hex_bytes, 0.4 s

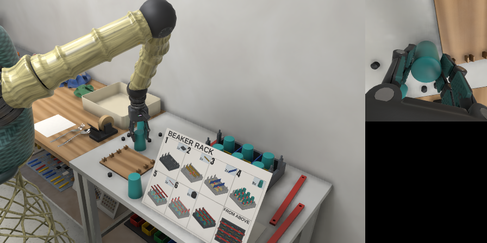R -180 855 1348, 0 100 0, -94 0 -34, 48. Camera 926, 1 50 87, 100 -2 0

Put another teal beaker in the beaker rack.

80F7EE74C800800800A88
